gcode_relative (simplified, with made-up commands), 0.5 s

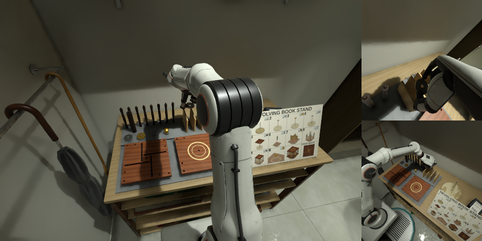R 744 -58 1011, 12 7 -99, 50 -86 0, 25, tips 23 34 156, 24 97 156, 9 63 94, -14 59 84, -30 58 76. Base. Camera 24 141 1568, 72 -14 -67, -19 -98 0

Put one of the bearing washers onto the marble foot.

G91 G1 X-17.6 Y-106.5 Z23.0 A0.1 B-0.1 C-13.2 S10.3
